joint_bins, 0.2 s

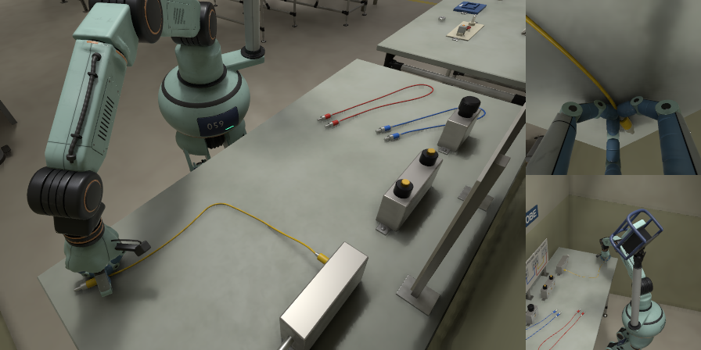R joints 33 55 60 -7 56 27, 517 -401 859, -6 -18 -98, 57 -81 12, 1, tips 0 -1 131, 11 8 130, -10 5 129. Torso joints 269. Camera 941 -205 1430, -66 26 -71, 42 90 -6

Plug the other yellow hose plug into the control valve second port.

128 128 128 128 128 128 20 128 131 126 126 127 125 131 127 127 128
